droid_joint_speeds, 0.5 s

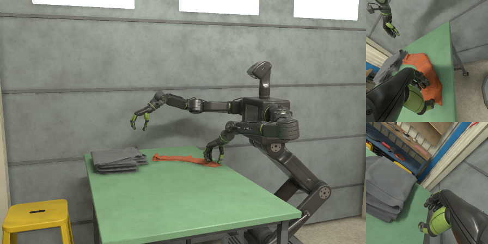R joints 89 25 -71 57 56 -64 31, 727 -186 978, 17 2 -98, 98 3 18, 40, tips 15 19 125, 21 74 126, 4 74 125, -13 75 122, -28 76 109. L joints 87 71 -96 134 73 -45 15, 373 160 848, 5 -5 -100, -60 80 -7, 35, tips 15 -22 124, 21 -72 125, 4 -72 125, -13 -72 122, -28 -75 109. Torso joints 317. Base. Camera 941 1824 1329, -23 -96 -16, -97 23 0

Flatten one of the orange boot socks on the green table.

[0.00, 0.00, 0.00, 0.00, 0.00, 0.00, 0.00, 0.59, 0.000, 0.000, 0.000, 0.000, 0.000, 0.000, 0.000, 0.000, 0.000, 0.000, 0.000, 0.000, 0.000, 0.000, 0.000, -0.01, -0.08, -0.01, -0.08, 0.06, -0.01, -0.10, 0.63, 0.000, 0.000, 0.000, 0.000, 0.000, 0.000, 0.000, 0.000, 0.000, 0.000, -0.002, 0.000, 0.000, 0.000, 0.000, 0.000, 0.000, 0.000, 0.000]
